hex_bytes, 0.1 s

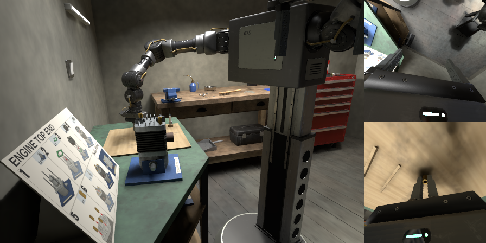R -252 393 1074, 0 100 0, -92 0 38, 12. L 210 -2 357, 0 100 0, 51 0 -86, 110. Base. Camera 425, -1 30 95, 100 4 0

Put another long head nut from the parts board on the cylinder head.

80D7E87698017FF7E4FFC800800800800800800000800800800
